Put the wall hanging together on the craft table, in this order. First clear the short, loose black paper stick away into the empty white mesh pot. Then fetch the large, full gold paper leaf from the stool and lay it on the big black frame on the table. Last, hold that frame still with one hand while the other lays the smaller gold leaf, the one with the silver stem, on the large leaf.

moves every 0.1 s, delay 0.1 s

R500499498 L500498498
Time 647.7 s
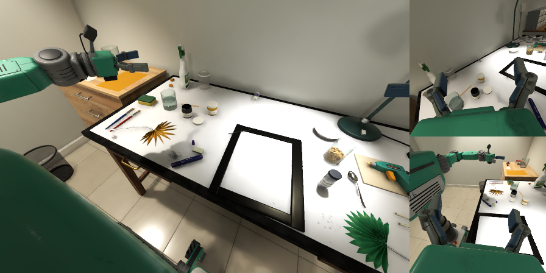C545 R581529300405521523529527592116e631482210 L451542382587507550550501413116e350539289

B501503496
B503512487
B506525475
R497498502 B509537464
B512547454
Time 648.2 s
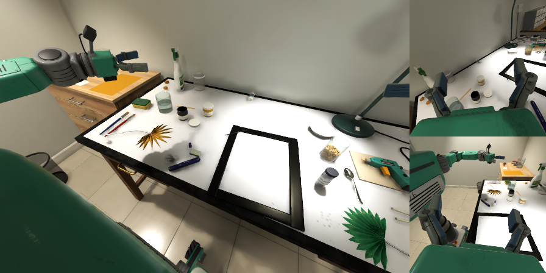C544 R580529301405520523528527592116e628482212 L450541382587508550550502413116e348540291

L493502504 B514554445
B516559439
B517560438
B517559438
B517557439
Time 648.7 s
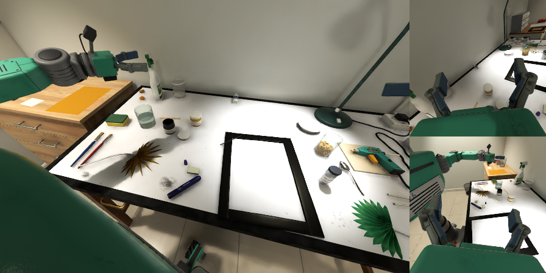C545 R580529300405522523529528592116e631482210 L451542382587507549549501413116e351539290

B515552445
B512544454
B509535463
B506524474
B503513487
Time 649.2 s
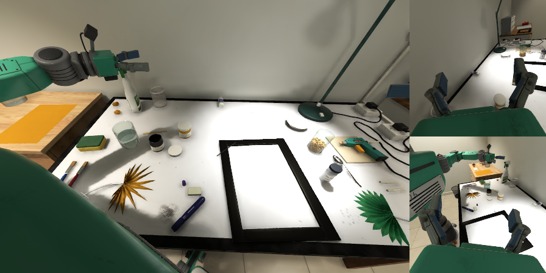C545 R582529299405522523529528592116e633482208 L453542381587507549549501413116e353539288

hold
hold
hold
hold
hold
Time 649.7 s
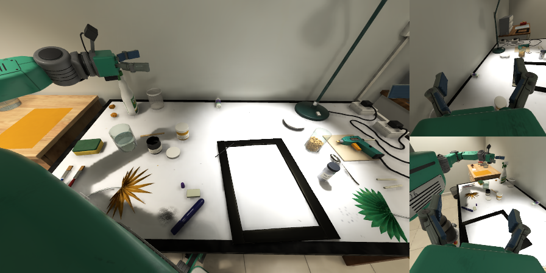C545 R582529300405521523529527592116e632482209 L452542381587507549549501413116e350539290

hold
hold
hold
hold
L502499497500500500492
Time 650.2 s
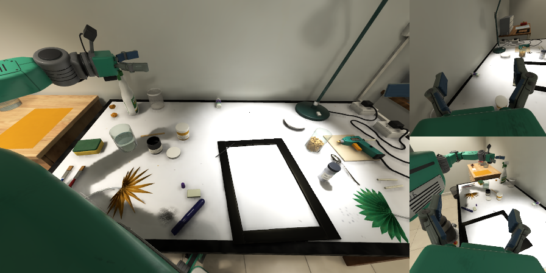C545 R581529300405521523529528592116e631482210 L451542382587507550550501413116e351539289

L509505492498500502500
L516511487497499504477
L520514485496499504500
L520513485496499504500
L518513486496499504500
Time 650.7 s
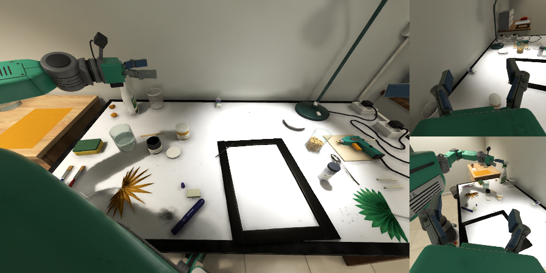C545 R581529300405521523529528592116e631482210 L458548377586514550551499414093e351535290

L518513486496499504484
L518512486496499504500
L517512486496499504500
L517513486496499504500
L517513486496499504500
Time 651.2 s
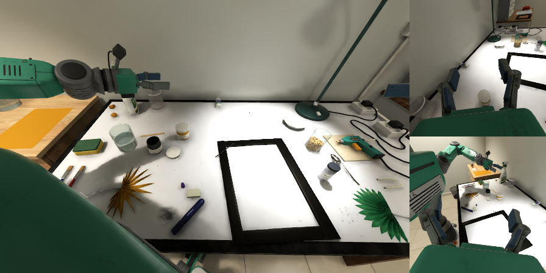C545 R581529300405521523529528592116e631482210 L467555370583524550553496415077e354521296

L516512488497499503485
L513510492497499503500e510492515
L512509494497499503500e506501514
L511508494498499502500e503514513
L511508494498500502500e500528512
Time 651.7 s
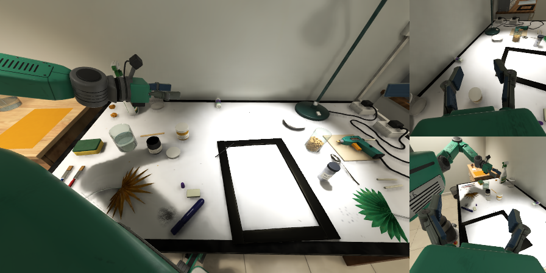C545 R580529300405521523529528592116e631482210 L476562366580532551555494417062e360516305

L511509494497500503500e500533512
L515512493496499504484e501540516
L525521492495498505500e510563527
L535530490493498507468e523582535
L540535485491499509500e537577538
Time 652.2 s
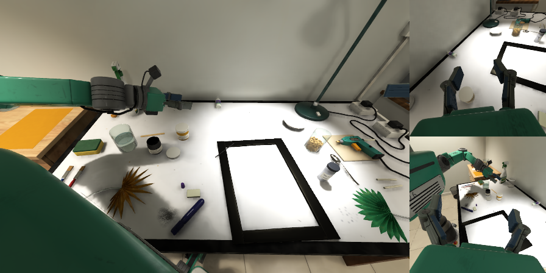C545 R580529300405521523529528592116e631482210 L488573363576543549558491419062e364545317

L540534479491499510460e544556537
L536535474491498510463e545539533
L532537472491497509500e544528529
L527540474491497509500e542529521
L524543479491497509500
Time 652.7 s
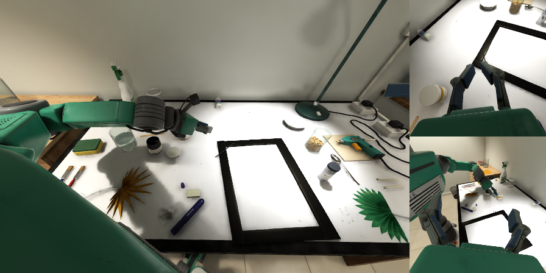C545 R580529300405521523529528592116e630482210 L506594350565563542562488423014e387568333

L521545490492498508500
L519541500493498507500
L513531504494498506500
L508520503496499504500
L503508501
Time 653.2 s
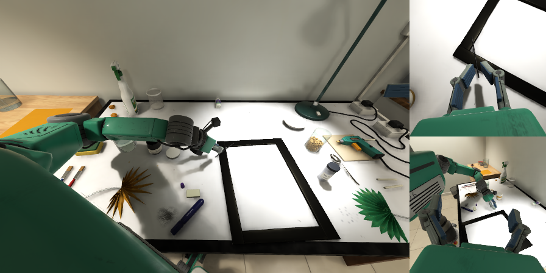C545 R580529300405521523529528592116e630482210 L515614349555575536567486427014e400578336

hold
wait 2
L500499500
L499498499
L499497499e501503499
hold
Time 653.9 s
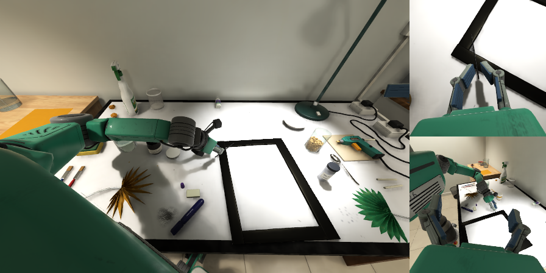C545 R580529300405521523529528592116e630482210 L515615349555576535567486427014e401578336

R499498499
hold
hold
L499500498
L498502498
L497503498
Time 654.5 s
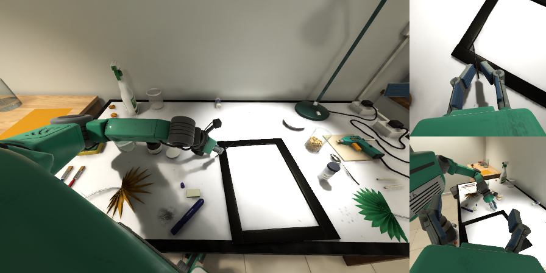C545 R580529300405521523529528592116e630481210 L515615349555576535567486427014e401579336

L497503498
L497503498
L497503498
L498504499
L499504499
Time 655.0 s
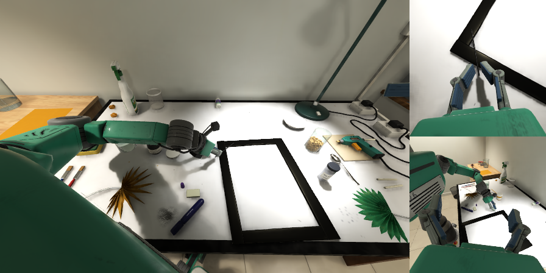C545 R580529300405521523529528592116e630481210 L514617348555576535567486427014e400579335

L499504499
L500504499
L500504499
L500504499
L500504499
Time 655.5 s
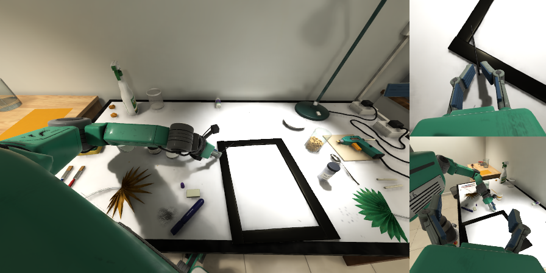C545 R580529300405521523529528592116e630481210 L514621349555576536567486427014e399581334

L500504499
L500504499
L500504499
L499498499
L500497500
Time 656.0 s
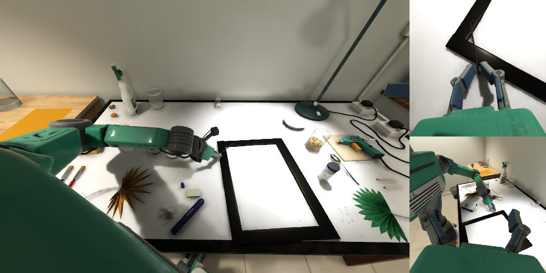C545 R580529300405521523529527592116e630482210 L514623348555576535567486427014e399581334

hold
hold
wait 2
L500498500500500500486
L500498501
hold
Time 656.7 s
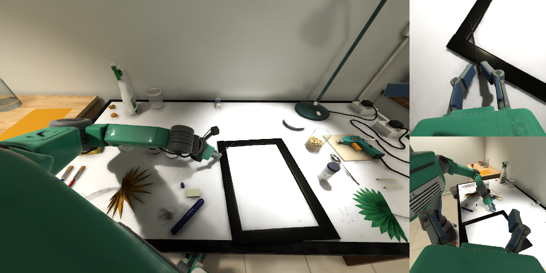C545 R580529300405521523529528592116e630481210 L514622349555576535567486427014e400581334

hold
L500498499
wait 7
L500499499
hold
hold
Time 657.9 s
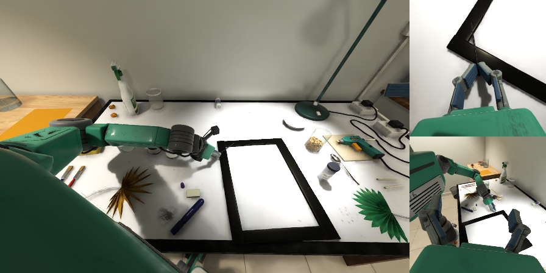C545 R580529300405521523529528592116e630481210 L514622349555576535567486427004e400581334

hold
L500487499
L499474500500500501500
L495462503500503506500
L491454507501505510500e506473516
L488450511501507513500e508471516
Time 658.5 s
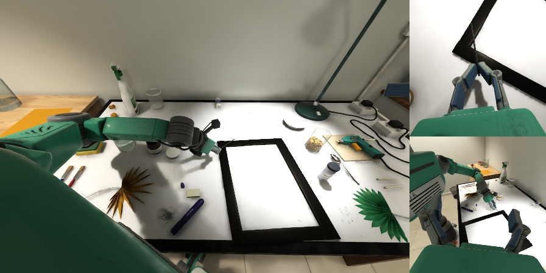C545 R580529300405521523529528592116e630481210 L513613350553578535566489426004e400576337

L486450513501509516500e511470516
L484451515501509517500
L483453516501509517500
L480457519502509517500
L477461522502509516500
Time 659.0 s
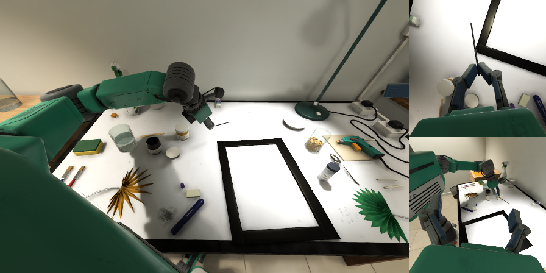C545 R580529300405521523529528592116e630482210 L505587357534589530554507416004e404559345

L474469524501509516500
L472475526501508517500
L470481528502508517500e499477502
Re500502503 L468484531502509516500e494473500
Re500502504 L465488533502509516500e492473498
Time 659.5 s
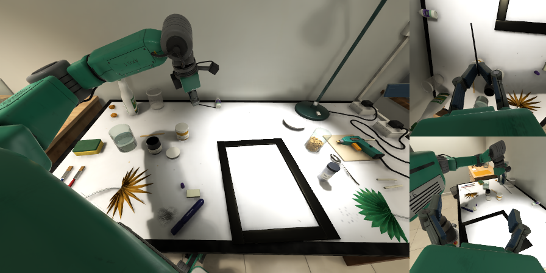C545 R580529300405521523529528592116e630481210 L491572371510595528534523409004e405545347

L464491535502508516500e493478497
L463493536502508516500e494482497
L463493537502509516500e495483497
L462493537503509516500e497490498
L462493536503509516500
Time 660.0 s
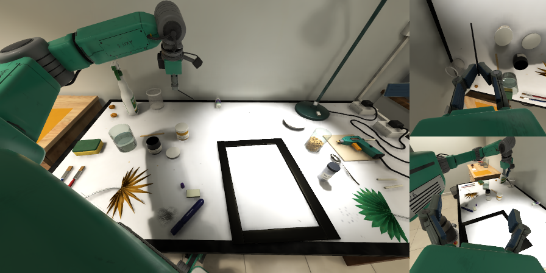C545 R580529300405521523529528592116e630481210 L471568391486594531510532406004e400533345

L463494536502509517500
L464494537502509517500
L464496537503509516500
L464498536503509516500
L464500535503509516500
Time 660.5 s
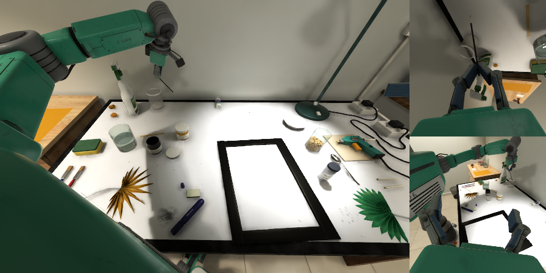C545 R580529300405521523529528592116e630481209 L450565412464586538484534407004e399530344

L465502536503509516500e503505502
L466505535503509516500
L470507531502508515500
L477506523502507511500
L486504515502505507500
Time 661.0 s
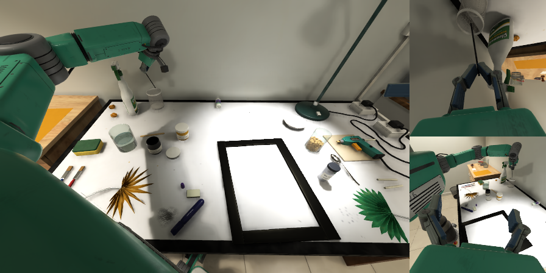C545 R580529300405521523529528592116e631481209 L429568432447570547459527413004e399531344

L494501507501503504500
hold
L501498498501500500500
L501498498
hold
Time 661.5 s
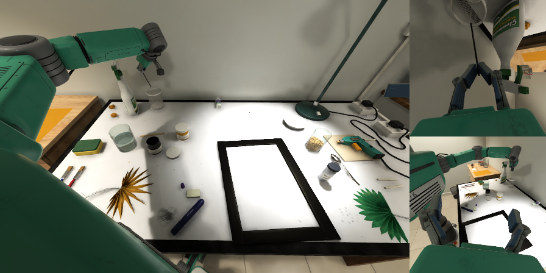C545 R580529300405521523529528592116e631481209 L426570436445567550455527415004e399531345

hold
hold
L501498498
L502498498
hold
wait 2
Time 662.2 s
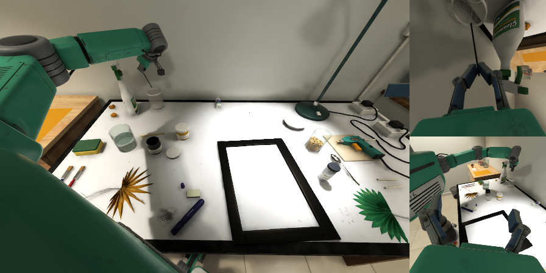C545 R580529300405521523529528592116e631481209 L427570436445567550455527415004e400531345

L498507497
L498517497
L500524500
L504527503
L506529504
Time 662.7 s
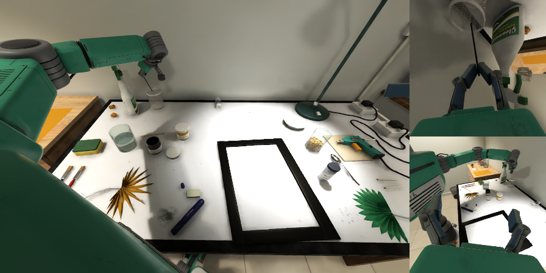C545 R580529300405521523529528592116e631482209 L426577436445567550455527415004e400534345

L507528504e513515506
L506527505
L506526505
L505521503
L504515502500500500510
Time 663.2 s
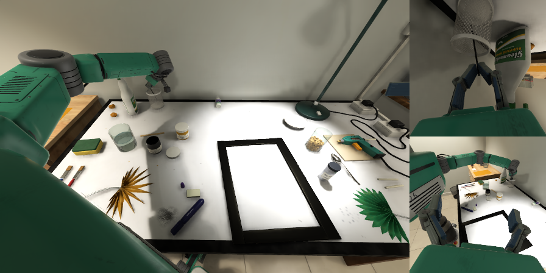C545 R580528300405521523529528592116e630481209 L430594439445567550455527415004e407541348

L502507500500500500508
hold
L500498498
hold
hold
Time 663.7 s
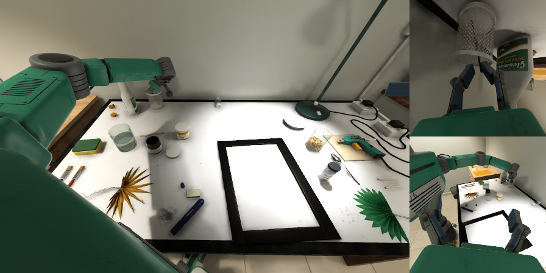C545 R580529300405521523529528592116e630481209 L430598440445567550455526415016e408542348

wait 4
L500497499
hold
hold
hold
R501501499502502497500 L502488497500499496500
R501504500505504493494 L504477495500497492500
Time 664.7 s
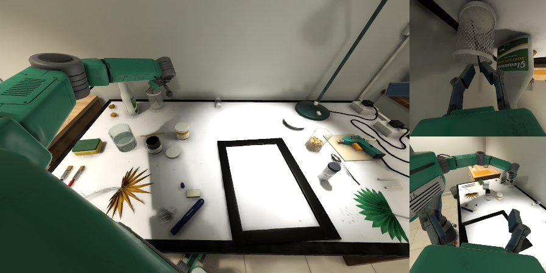C545 R580529300405522524529527592116e630481209 L430597440445568550455527415014e408542348

R501506500507506490500 L506466491501494488500
R502508501508508488490 L509462489501492485500
R503509502509508487500 L513464485500492484500
R503510502509508486491 L517470480500492483500e491494496
R503510503509509486500 L519478474500492483500e489497495
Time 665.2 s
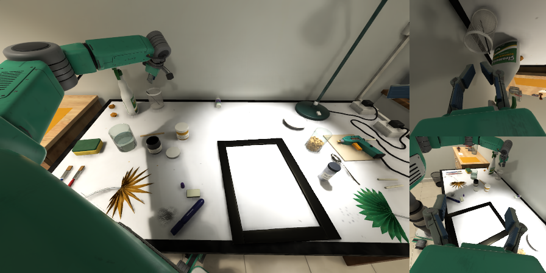C545 R581534302415536539544506589103e629478203 L436580434459580545474537411014e403535346

R502509503509509485496 L523485469500492483503e490499496
R502509502509509486500 L526490465500492484500
R503509502510509486496 L528493463500492483500
R503510502509509486500 L529496462500492483500
R503509502509509486496 L529496462500492483500
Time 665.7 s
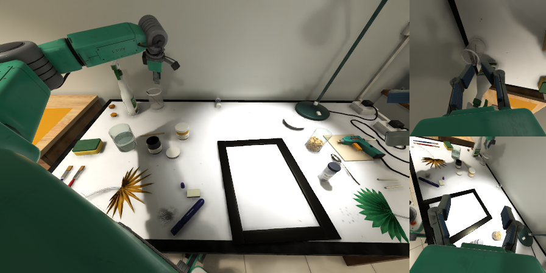C545 R582540304435547560557477579094e628475196 L449574417480589541501542409017e395534342

R502509502509509486500 L529496461500492483500
R503509502509509486495 L529496461499492483500
R503509503509508486500 L530496462499492483500e492506496
R503509503509508486496 L530496462500492483500
R503509503509509486500 L530496462500492483500
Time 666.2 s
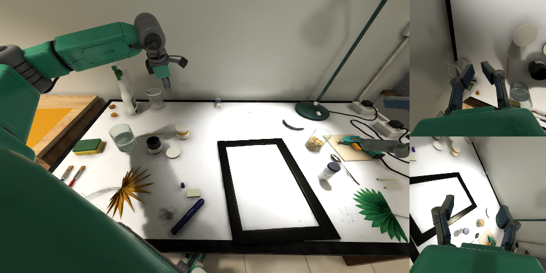C545 R584546306462550578558447562081e633481194 L467573395505591540530537412017e388536338

R504509502509509486496 L529495461500492483503
R504509502510509486500 L529495461500492483500
R503509503510509486496 L529496462500493483500
R504508505509509486500 L529496463500493482500
R505507507509509486496 L529495462499492482500e501506502
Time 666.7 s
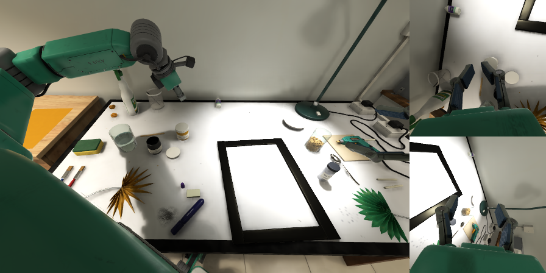C545 R585552309488541590549423541073e639490201 L482571374528586543553524418020e385537337

R505508509510509486500 L529495462499492483500
R505509511510509487496 L529495463500493484500
R504509509509509487500 L528495464500493484500
R503509506509509486496 L525495467500493485500
R502510502510509486500 L519496474500495488500
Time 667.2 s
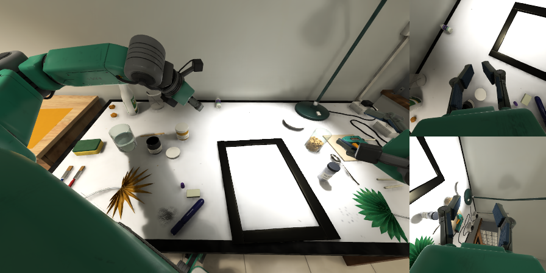C545 R587557314510527596534408522063e637494217 L496569357544576548567507426020e388539339

R501510500510509486496 L513497482500497492500
R501508496510509486500 L507498490500498496500
R500506493509509486496 L502498496
R501506493509508486500
R502505495509508488500
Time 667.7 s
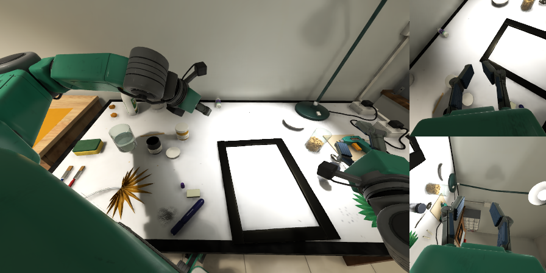C545 R587562313531502595507400499054e628503242 L501568350550571550571500430020e393540342

R502504497507507491500
R501502499504504493500
R501500499502502497500
R501500498501501499500
hold
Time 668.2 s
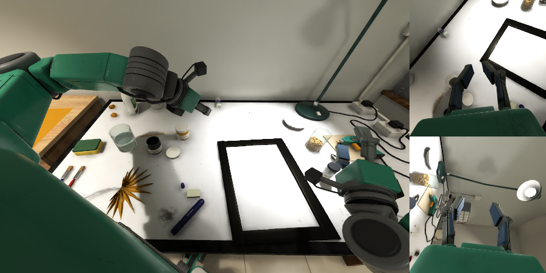C545 R588564312537492592497400492054e624507249 L501568350550571550571500430020e393540341

hold
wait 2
R501497498
hold
L500499498
hold
